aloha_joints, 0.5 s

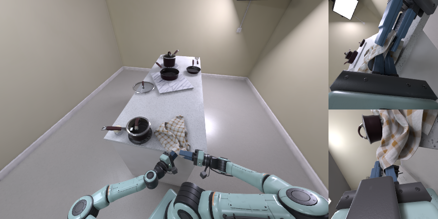R joints -11 -50 -97 144 34 53 -55, 124 -347 976, 92 36 -17, -16 -6 -99, 16. L joints 3 97 64 121 5 -33 12, 161 -354 954, 0 -99 -14, -47 12 -87, 6. Torso joints 332. Camera 10 -61 1623, 48 -54 -69, -75 -67 0
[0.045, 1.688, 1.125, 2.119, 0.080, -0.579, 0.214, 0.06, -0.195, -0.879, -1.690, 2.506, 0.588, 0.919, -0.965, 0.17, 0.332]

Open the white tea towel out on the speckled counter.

[0.045, 1.688, 1.125, 2.119, 0.080, -0.578, 0.214, 0.00, -0.215, -0.883, -1.693, 2.499, 0.594, 0.906, -0.964, 0.17, 0.332]
